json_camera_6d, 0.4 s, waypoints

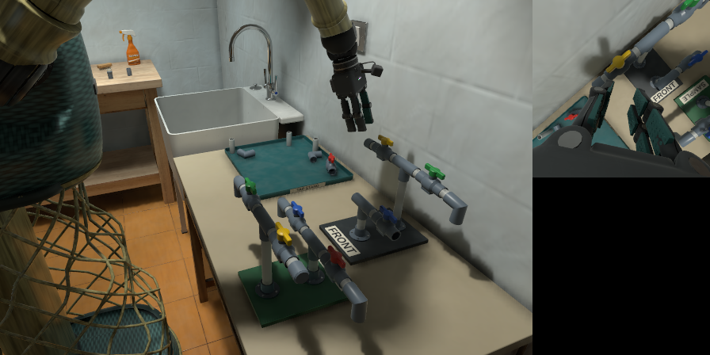R 253 -152 1025, 33 85 42, -57 53 -63, 35. Base. Camera 653, -2 -88 -48
{"arm": {"position": [0.253, -0.152, 1.025], "rotation": [0.755, 0.036, -0.655, -0.569, 0.532, -0.627], "gripper": 0.035}, "base": [0.000, 0.000, 0.000]}

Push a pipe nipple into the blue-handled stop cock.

{"arm": {"position": [0.233, -0.193, 1.172], "rotation": [0.832, -0.276, -0.481, -0.245, 0.596, -0.765], "gripper": 0.035}, "base": [0.000, 0.000, 0.000]}
